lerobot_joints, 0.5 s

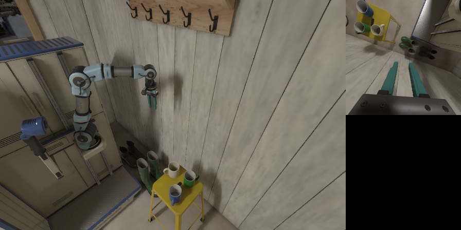R joints 41 9 8 87 -1 84 -48, 544 -385 1108, 0 1 -100, -27 96 1, 30. Torso joints 542. Camera 29 -1079 1719, 56 55 -62, 70 -71 1
{"j1.pos": 40.9, "j2.pos": 9.2, "j3.pos": 8.5, "j4.pos": 87.4, "j5.pos": -1.1, "j6.pos": 83.7, "j7.pos": -48.2, "grip.pos": 37, "t1.pos": 541.9}

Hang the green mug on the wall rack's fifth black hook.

{"j1.pos": 48.0, "j2.pos": 17.5, "j3.pos": 5.7, "j4.pos": 89.0, "j5.pos": -1.7, "j6.pos": 73.6, "j7.pos": -65.2, "grip.pos": 37, "t1.pos": 541.9}
